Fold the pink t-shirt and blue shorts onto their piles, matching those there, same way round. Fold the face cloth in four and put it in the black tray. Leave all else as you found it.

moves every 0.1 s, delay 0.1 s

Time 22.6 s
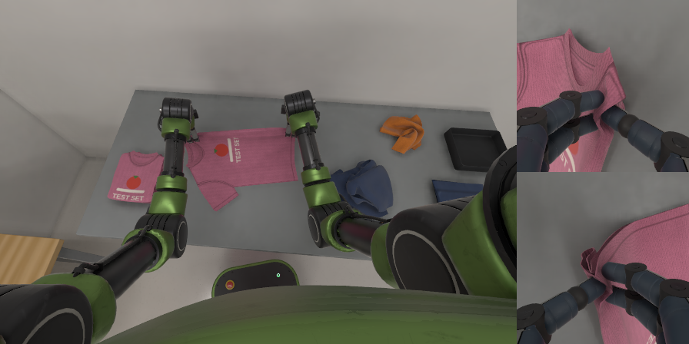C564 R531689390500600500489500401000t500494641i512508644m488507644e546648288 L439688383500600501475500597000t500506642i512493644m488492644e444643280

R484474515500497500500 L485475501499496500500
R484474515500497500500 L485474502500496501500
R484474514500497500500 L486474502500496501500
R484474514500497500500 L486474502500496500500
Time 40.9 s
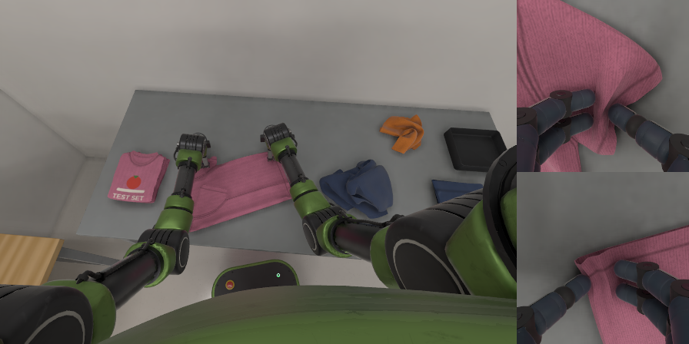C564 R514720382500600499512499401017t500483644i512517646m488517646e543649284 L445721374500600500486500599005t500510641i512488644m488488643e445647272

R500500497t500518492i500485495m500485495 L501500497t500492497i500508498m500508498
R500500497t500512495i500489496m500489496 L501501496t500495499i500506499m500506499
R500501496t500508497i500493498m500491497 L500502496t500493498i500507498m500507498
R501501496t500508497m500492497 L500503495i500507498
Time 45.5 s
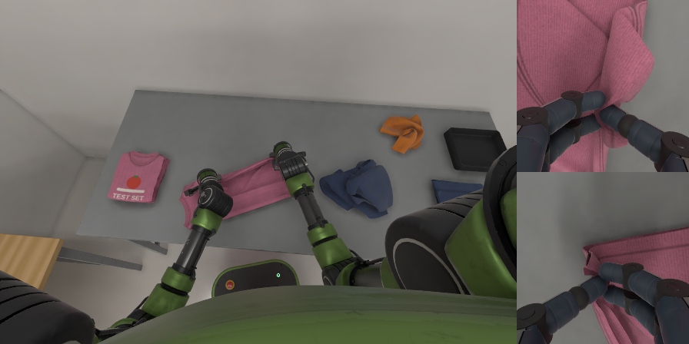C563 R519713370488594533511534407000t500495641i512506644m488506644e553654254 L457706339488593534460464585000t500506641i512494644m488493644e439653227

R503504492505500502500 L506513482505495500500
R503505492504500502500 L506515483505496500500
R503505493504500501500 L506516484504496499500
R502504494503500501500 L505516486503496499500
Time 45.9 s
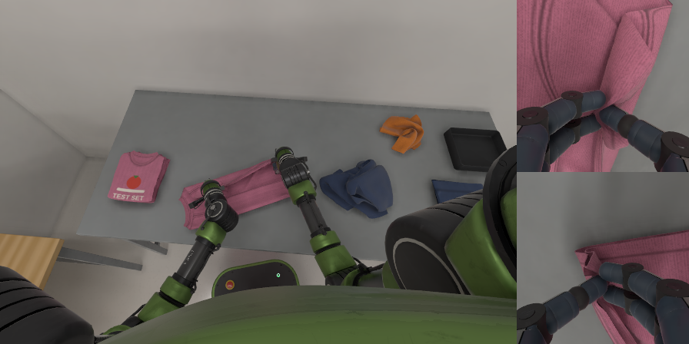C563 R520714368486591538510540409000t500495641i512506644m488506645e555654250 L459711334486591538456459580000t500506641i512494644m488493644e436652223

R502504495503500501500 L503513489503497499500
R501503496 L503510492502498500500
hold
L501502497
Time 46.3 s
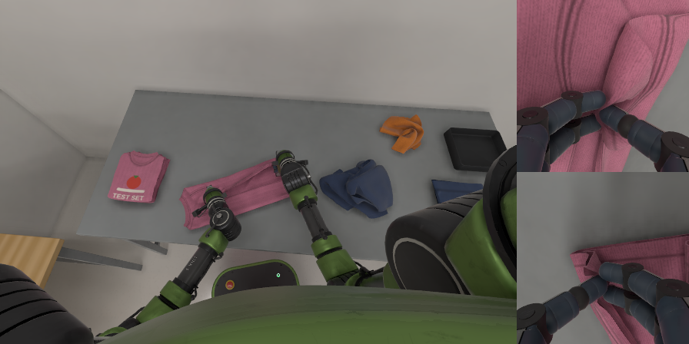C563 R520716367485590541509542410000t500495641i512506644m488506645e555653248 L461715330485590541453457577000t500506641i512494644m488493644e434652222

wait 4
L500500498
hold
hold
hold
L500499499
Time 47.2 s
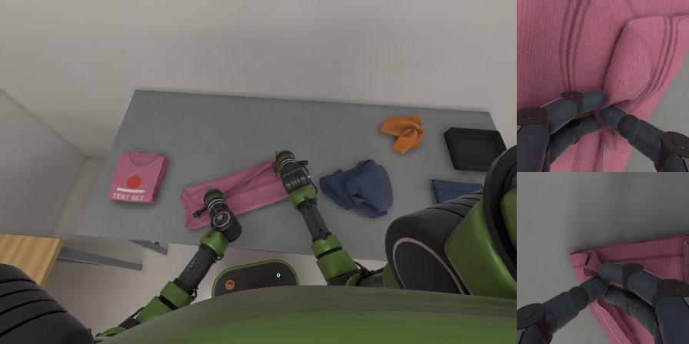C563 R520716366485590541509542410000t500495641i512506644m488506644e555653247 L461715330485590541453457577000t500506641i512494644m488493644e434652222

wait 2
R502500495
R504500490 L501499498501499500500
R506500484 L502499497
R507500481 L503499496
R507500482 L503499496
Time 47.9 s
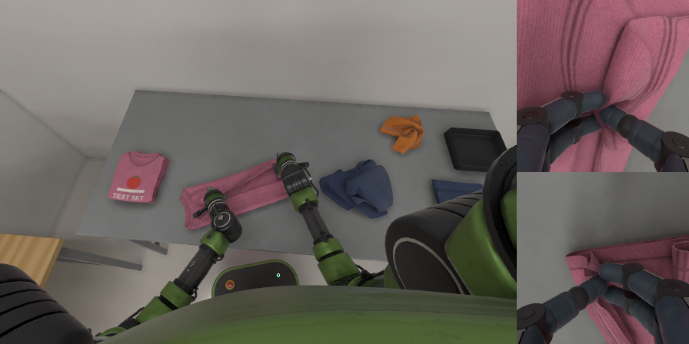C563 R521716364485590541509542410000t500495641i512506644m488506645e556653245 L461715329485590541452457576000t500506641i512494644m488493644e434652222

R505501485t500516492i500487494m500485493 L503499496t500484492i500513494m500513494
R504500489t500510495i500491496m500490495 L502499495t500488495i500509496m500510496
R503500492t500508496i500493497m500491496 L502500495t500490496i500508497m500508497
R502499494t500504499i500497499m500495498 L501500495t500495498i500504498m500505498
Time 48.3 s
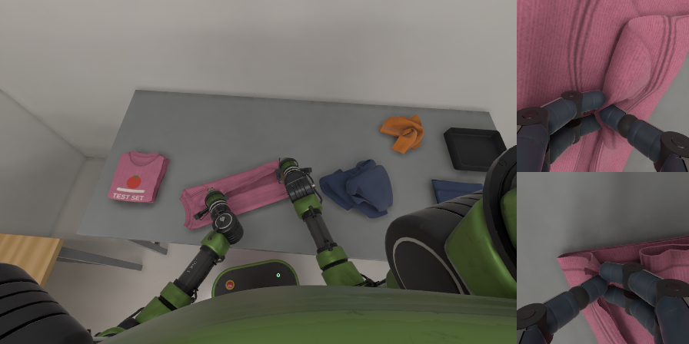C563 R523716359485590541509543410000t500495641i512506644m488507645e558652240 L462715328485590541452457576000t500506641i512493644m488493644e433652222

R501499496t500495502i500504501m500503500 L502500494t500504502i500497501m500497501
R501499495t500486504i500512502m500511502 L502499493t500515503i500487502m500488502
R502499495t500489504i500509502m500509502 L502499493t500512503i500491502m500491502
R502499494t500487502i500512501m500512501 L502500492t500515502i500487501m500487501
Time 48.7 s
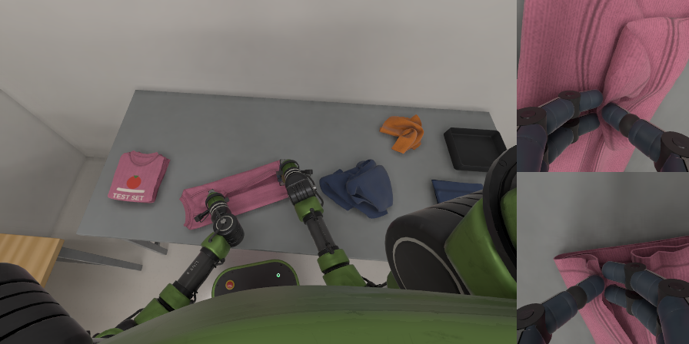C563 R524716357485590541509542410003t500490643i512510645m488510645e558652238 L462715327485590541452457576004t500510643i512489645m488489645e432652221

R503499492t500495500i500505500m500505500 L503499491t500505501i500495501m500495501
R504495487t500493500i500507500m500507500 L505495486t500507500i500493500m500493500
R505490482499501500500t500496500i500504500m500504500 L507490482499500499500t500504500
R507485481498500499500t500494500i500506500m500506500 L507486480497500499500t500504500i500496500m500496500
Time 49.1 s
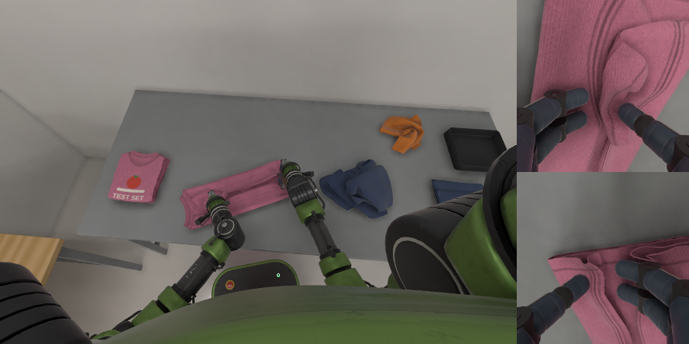C563 R525716355485590541509542410024t500479645i512520646m488520646e559651236 L463715324485590541452457576027t500523645i512479647m488479647e431651220

R508482483496500499500 L506483481496500498500t500503500i500496500m500496500
R508480489495500498500t500496500i500504500m500504500 L503480485495500498500
R508479495495501499500t500496500i500504500m500504500 L499479488495500498500t500503500i500497500m500497500
R508478498494501498500 L496478491494501499500
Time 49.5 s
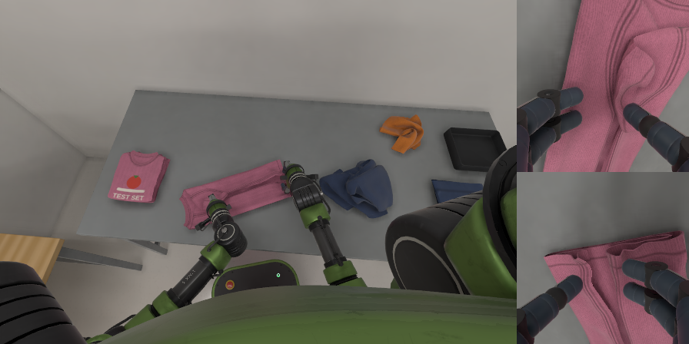C563 R528709349487592537510538408037t500472645i512526646m488526646e560650231 L466708317487592537451461578037t500528645i512473647m488473647e426650217

R508476500494502498500i500503500m500503500 L494477492494502499500t500503500i500498500m500498500
R507474500493502498500t500499500 L492476494493503498500
R507473500492503498500t500499500i500502500 L489475494492503498500i500498500m500498500
R507474501491503498500t500499500m500501500 L487475497492503498500t500501500
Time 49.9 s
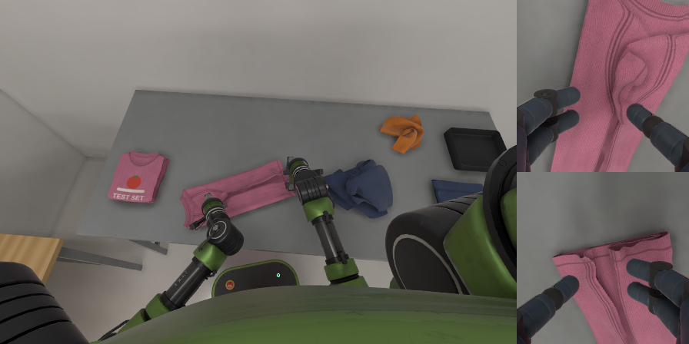C563 R530702349489594531509532406042t500470645i512529647m488529647e559650231 L464702314489594531452467581042t500530645i512472647m488472647e426649215

R506475501492503498500t500499500 L487476498492503498500t500501500i500498500m500498500
R505479501493503498500 L488480499493502498500i500499500m500499500
R503483500495502498500 L490484500495502499500
R502490500 L494490500
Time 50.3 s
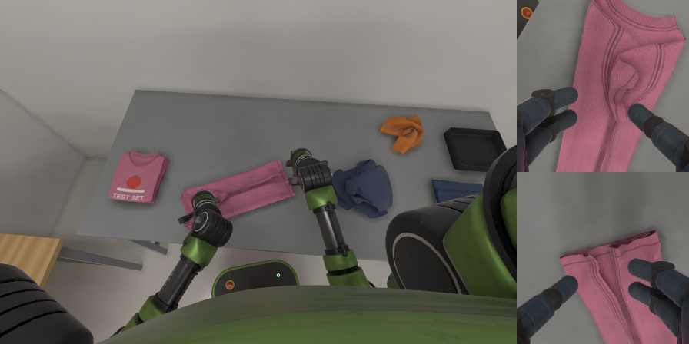C563 R532694349492597523506523403044t500469645i512530647m488530647e558651235 L460694313492597522454477586044t500531645i512470647m488470647e428649212

L497495500499501500500
R501498499499500500500
R500499499
hold
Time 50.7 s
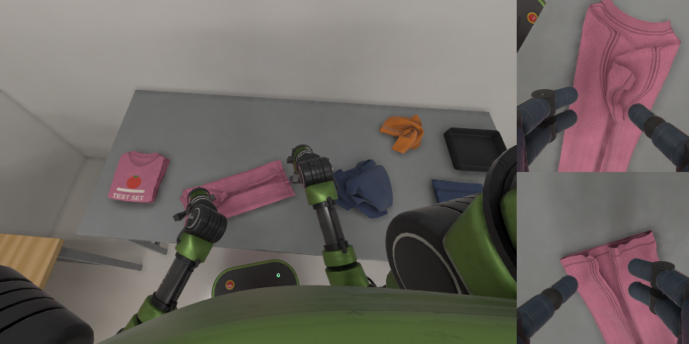C563 R533691349493598520505520402044t500469645i512530647m488530647e557652237 L458691314493598520455479587045t500531645i512470647m488470647e430649211

hold
L499501505498499499500t500501500i500499500m500499500
L497501512496499499500t500502500i500498500m500498500
L496503520493499498500
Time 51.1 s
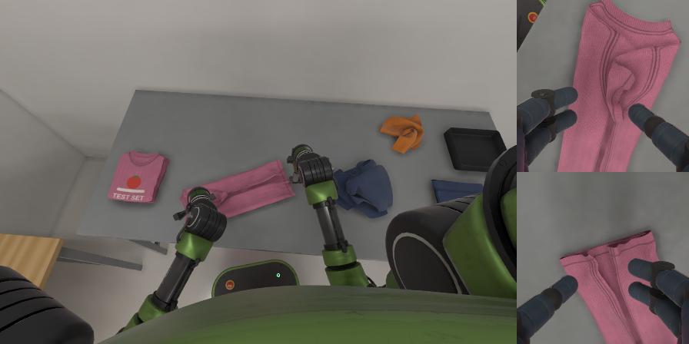C563 R533691349493598519505520402044t500469645i512530647m488530647e557652237 L458692315494598519455480587045t500532645i512469647m488469647e430649212

L495505526491500497500t500502500i500497500m500497500
L494507531490500496500t500502500i500498500m500498500
L494508532489500495500t500502500i500498500m500498500
L494510530489499495500t500502500
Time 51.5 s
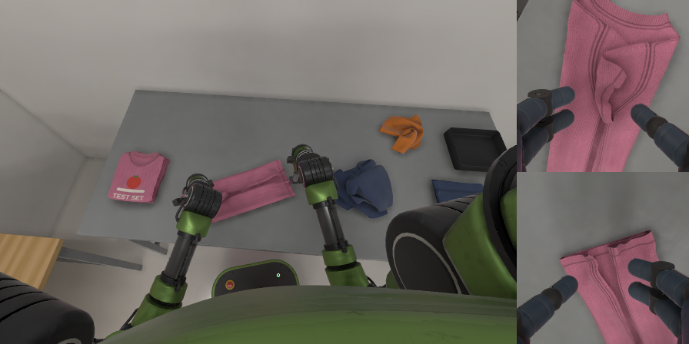C563 R533691349493598519505520402044t500469645i512530647m488530647e557652237 L456694323497600508454491588050t500534645i512467647m488467647e437652221

L495512527489499495500t500502500i500498500m500498500
L496514522490499495500
L497514518491500496500
L498515514491500496500i500499500m500499500
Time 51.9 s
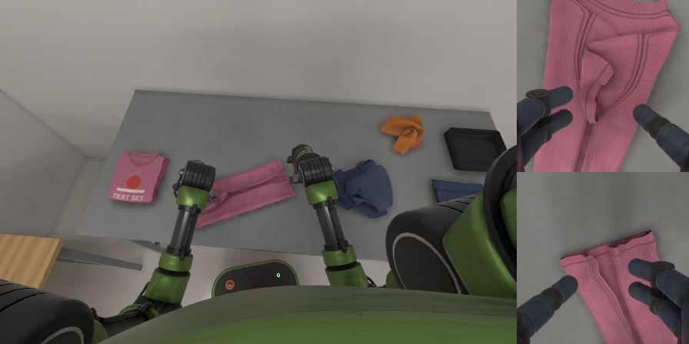C563 R533691349493598519505520402044t500469645i512530647m488530647e557652237 L455698332503600495453506588053t500536645i512465647m488465647e443654234

L498517510491500496500
L499520505491500495500
L499523501492500495500
L501526498492500496500
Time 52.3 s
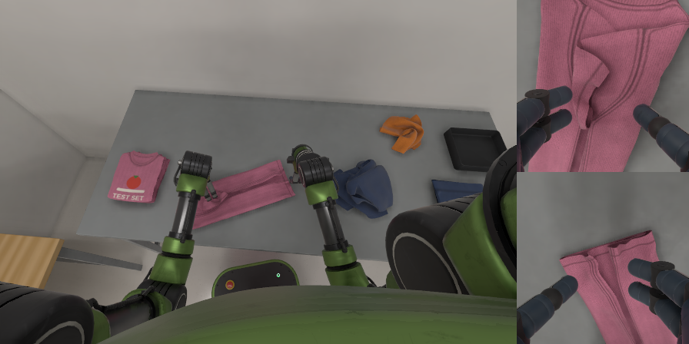C563 R533691349493598519505520402044t500469645i512530647m488530647e557652237 L454705335508598484453518587054t500536645i512465647m488465647e445654243

L502527494493500496500
L504522491495500497500
L506514487
L510507482
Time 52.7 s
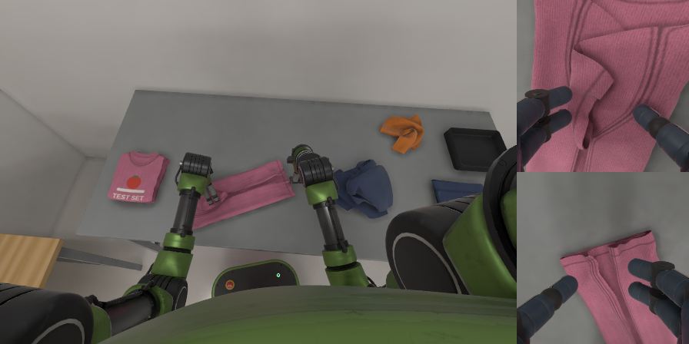C564 R533691349493598519505520402044t500469645i512530647m488530647e557652237 L455714333513596476455528585054t500536645i512465647m488465647e445653246

L513503477
L514501474
L513500474
L512499475
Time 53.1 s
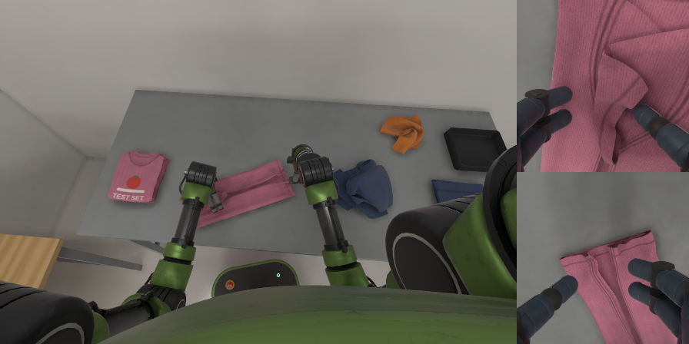C563 R533691349493598519505520402044t500469645i512530647m488530647e557652237 L459714326513596476455527585054t500536645i512465647m488465647e444654241

L512498475
L513498475
L513498474
L514498474
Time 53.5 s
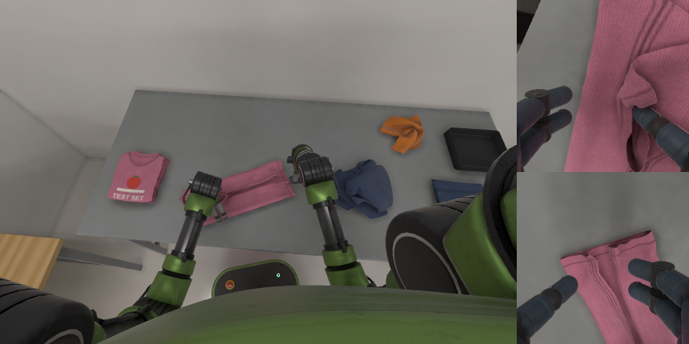C563 R533691349493598519505520402044t500469645i512530647m488530647e557652237 L464714317513596476455527585054t500536645i512465647m488465647e442654232

L514498472
L514497473501500501500
L513496474502500501500
L511494478503500501500
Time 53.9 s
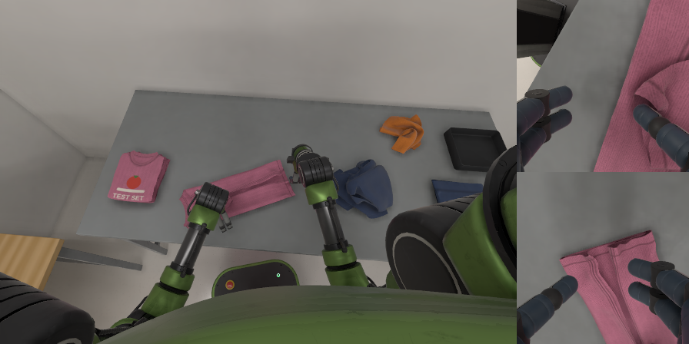C563 R533691349493598519505520402044t500469645i512530647m488530647e557652237 L469713308512597477454526585054t500536645i512465647m488465647e439653225

L508492483503500501500
L505488486504500502500
L504484488506500503500
L503478489508500504500
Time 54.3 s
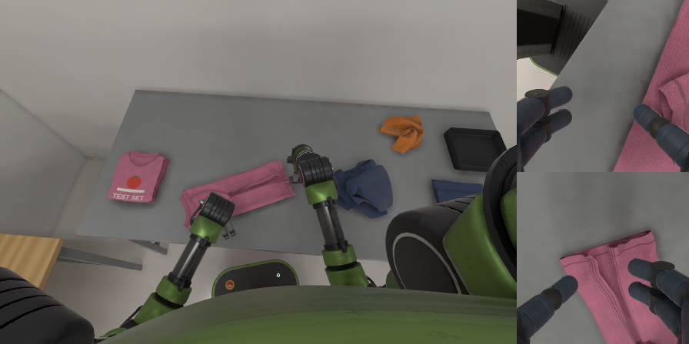C563 R533691349493598519505520402044t500469645i512530647m488530647e557652237 L471710303510598481454521586054t500536645i512465647m488465647e436652222

L503474491509500505500
L502472492510500505500
L502472494510500505500
L501476496509500505500
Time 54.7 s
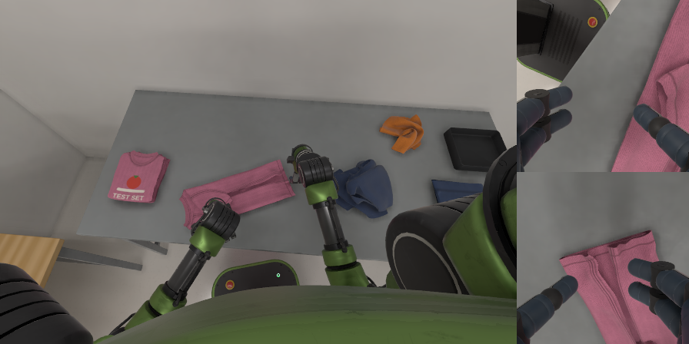C563 R533691349493598519505520402044t500469645i512530647m488530647e557652237 L472702301504600492453509588054t500536645i512465647m488465647e431651218

L501481498507500504500
L500488499
L500494499
hold
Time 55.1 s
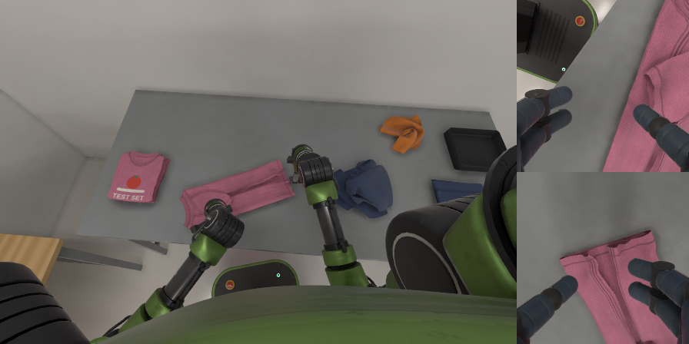C563 R533691349493598519505520402044t500469645i512530647m488530647e557652237 L472696300500600500453500588054t500536645i512465647m488465647e428650217

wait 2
R500499498 L502500500501497498500
R500498498500501500500 L504500502501494496500
R499497498 L506501506502490493500
R499497500 L508501512503487491500
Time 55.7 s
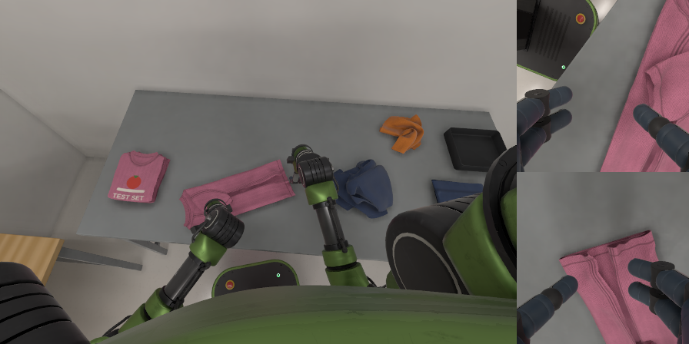C563 R533691349493598519504520402044t500469645i512530647m488530647e557652237 L473695301503600501449501586054t500536645i512465647m488465647e428650217

R499497502500501500500 L509501516504484489500
R499497503499501500500 L510500520504483487500
R499497502499502500500 L510500522504482486500
R500497502 L509499523504481486500
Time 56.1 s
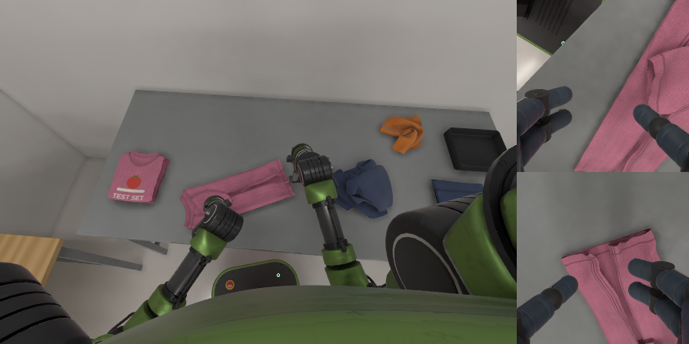C563 R532690349493598519504519402044t500469645i512530647m488530647e557652238 L476696306514599506436504577054t500536645i512465647m488465647e430651219

R500497502499501500500 L508499523504481487500
R499497503499501500500 L507497524505481487500
R499497503 L506497524505481487500
R499497502499501500500 L505496525505481487500
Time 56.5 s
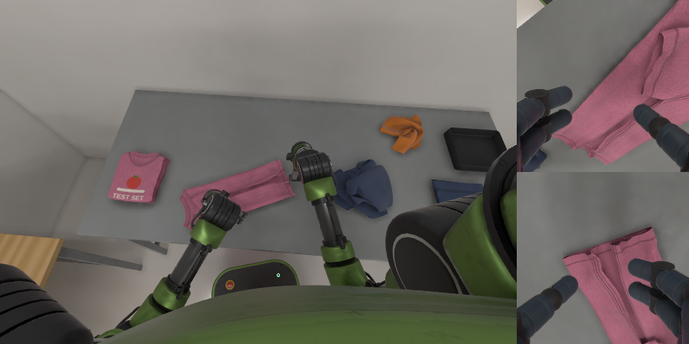C563 R532689350494598518502518402044t500469645i512530647m488530647e557652241 L479695315529594516421514559054t500536645i512465647m488465647e435652222

R499497502499502500500 L504495526504481487500
R499497502 L503495526504481487500
R499496502 L502494526504481487500
R500496502499501500500 L501494526505481487500
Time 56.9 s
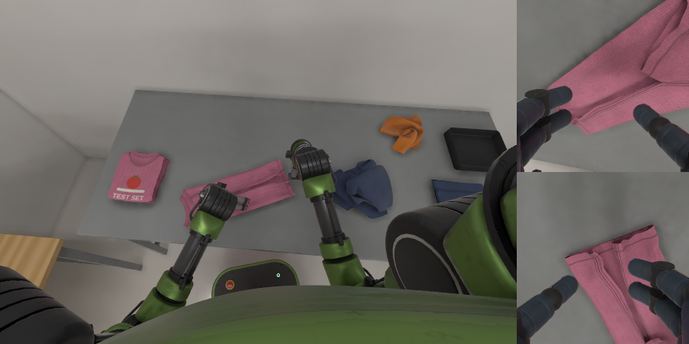C563 R532689351494598517500517401044t500469645i512530647m488530647e556653242 L481694325538588528412525541054t500536645i512465647m488465647e438653225

R500496502 L500493526505481488500
R500497502499502500500 L499493526504481488500t500499500i500501500m500501500
R499497502 L498492526504481488500
R499497502499502500500 L497492525504481487500
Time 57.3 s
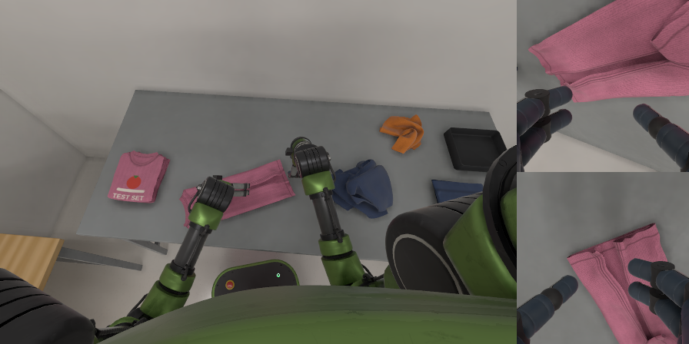C563 R532688352494599516499516401044t500469645i512530647m488530647e556653244 L481692333542581541410535524054t500536645i512465647m488465647e439653228

R499496502 L496492525504481488500
R499496502499502500500 L495491525504482488500
R499496502 L494491525504482488500
R499496502 L493491525504482488500
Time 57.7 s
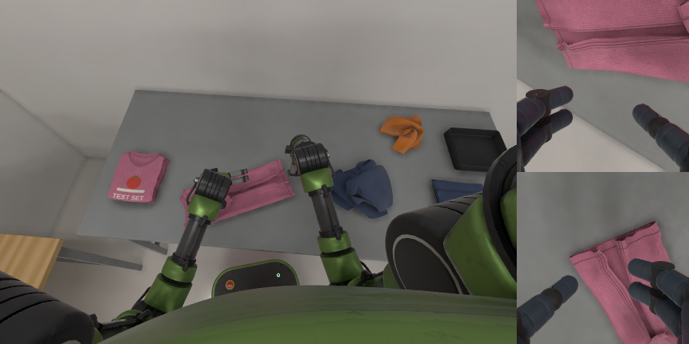C563 R531687353494599515497515401044t500469645i512530647m488530647e555653246 L480689342543573554412548506053t500535645i512466647m488466647e441654232

R499496502499501500500 L492491524504481488500
R499496502499502500500 L492490524504481488500
R499497502 L491490524504482488500
R499497502500502500500 L490491523504482488500
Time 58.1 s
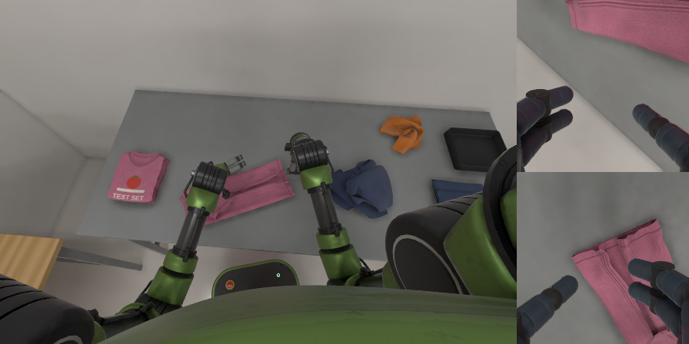C563 R531685354495599514495514401044t500469645i512530647m488530647e555653248 L477685353539563568422562488053t500535645i512466647m488466647e443654237

R499496502 L489491523503482488500
R499496501499502500500 L489491522503482488500t500499500i500501500m500501500
R499496501 L488491521503482488500
R499496502 L488491520503482488500
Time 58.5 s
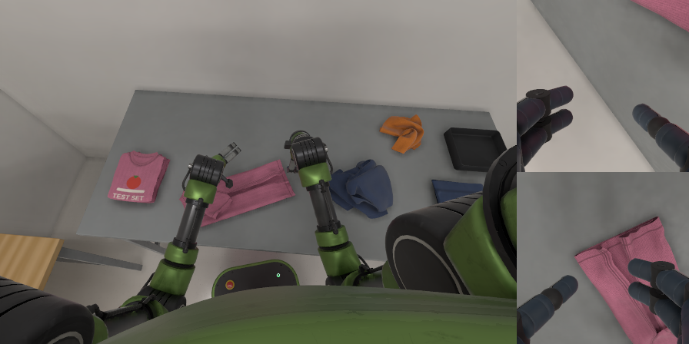C563 R531684355495599514493514401044t500469645i512530647m488530647e555653249 L474683360533556576434571476053t500535645i512466647m488466647e444654240

R499496502499501500500 L487491520503482488500
R499496502499502500500 L487492519503482488500
R499496502 L487492518503482488500
R499496502500502500500 L487492517503482488500
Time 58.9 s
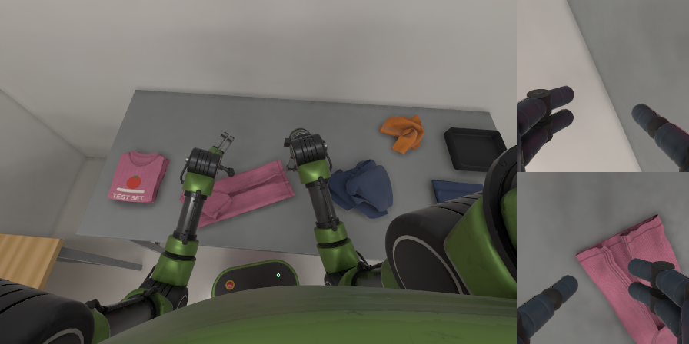C564 R531683356495599513492512401044t500469645i512530647m488530647e554654251 L469680368523549584452581467051t500535645i512466647m488466647e445654244

R500496502 L487492516502483488500
R500496501499502501500 L487492516502483488500
R499496501 L486493515502483488500
R499495502499502500500 L486493515502483488500
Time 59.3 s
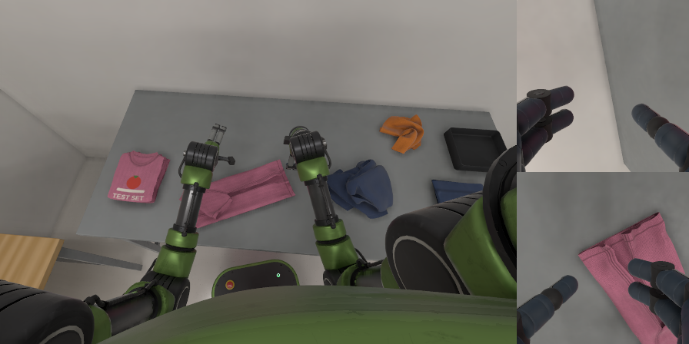C564 R530682357495599512490512401044t500469645i512530647m488530647e554654253 L465677374512544589471587461051t500535645i512466647m488466647e446653248

R499495502 L487494514502483488500
R499495502499502500500 L488494513502483488500t500499500i500501500m500501500
R499496501 L488494512501483488500
R499496501499502500500 L488495511501484489500
